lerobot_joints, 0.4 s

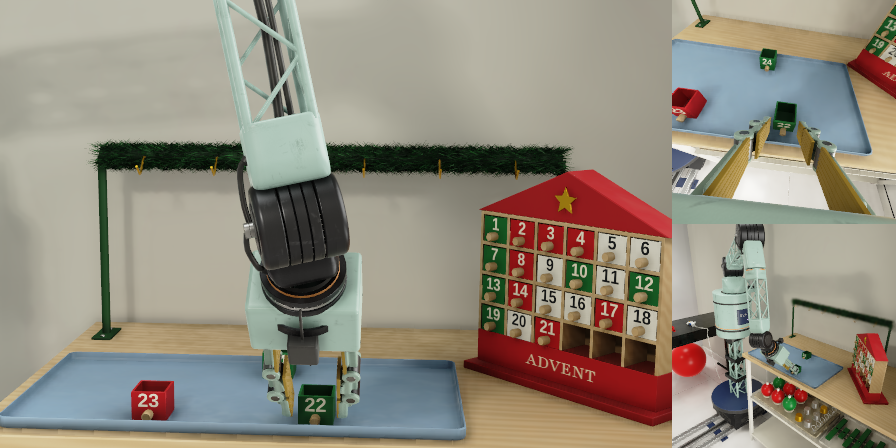R joints 28 69 98 52 50 17, 722 -134 49, 1 67 -74, 100 -2 -1, 54. Torso joints 341. Base. Camera 796 -1362 448, -4 99 -15, 100 4 1
{"j1.pos": 27.6, "j2.pos": 68.5, "j3.pos": 97.5, "j4.pos": 51.6, "j5.pos": 49.8, "j6.pos": 16.8, "grip.pos": 31, "t1.pos": 341.3, "forward.pos": 0.0, "left.pos": 0.0, "turn_left.pos": 0.0}

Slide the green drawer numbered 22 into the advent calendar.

{"j1.pos": 27.4, "j2.pos": 69.3, "j3.pos": 97.6, "j4.pos": 52.7, "j5.pos": 49.0, "j6.pos": 15.8, "grip.pos": 31, "t1.pos": 341.4, "forward.pos": 0.0, "left.pos": -0.2, "turn_left.pos": 0.0}
